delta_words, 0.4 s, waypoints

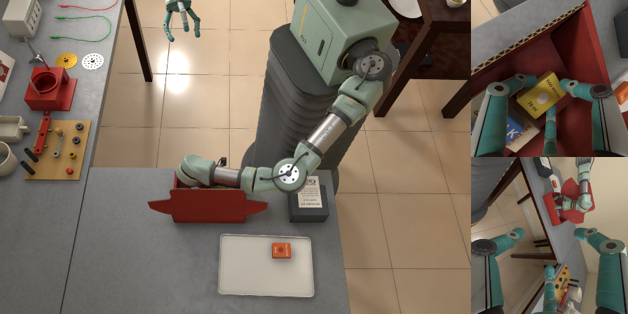R -142 962 1003, 24 47 -85, -74 -48 -47, 89, tips 0 -53 147, 45 26 147, -45 26 147. L 7 1203 487, 41 91 0, 91 -41 0, 46, tips 0 27 144, 30 -14 146, -30 -14 146. Base. Camera 1236, 3 88 47, 100 -4 0

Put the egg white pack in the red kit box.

R open 1t500500500i500500500m500500500 L left 1 down 3 tipaway 0 open 19t500514502i506493501m494494501 B500500500
